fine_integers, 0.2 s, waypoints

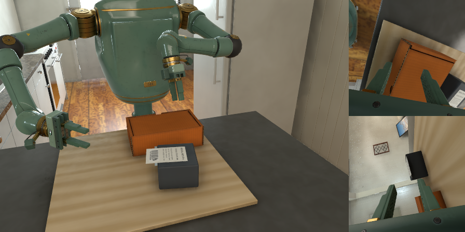R 532 -345 116, 71 69 -12, -8 -8 -99, 40. L 405 23 137, 34 1 -94, 94 0 34, 55. Base. Camera 1302 -381 509, -83 36 -42, 41 91 -3
53186,-34506,11554,-15871,6722,-6005,4008,40524,2290,13721,20373,20391,3654,5504,0,0,0

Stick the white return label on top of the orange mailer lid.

53076,-34569,11583,-15866,6723,-6017,4008,40407,2236,13763,20370,20384,3657,5504,1045,268,795
